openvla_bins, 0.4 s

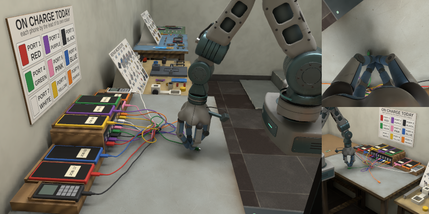R 103 123 904, -7 89 45, -97 4 -22, 3, tips 0 -11 158, 11 0 159, 0 11 159, -11 0 159. Base. Camera 530, 0 -91 -42

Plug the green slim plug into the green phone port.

132 128 140 130 127 128 0 128 128 128 128 128 128 128 128 128 128 128 128 128 128 128
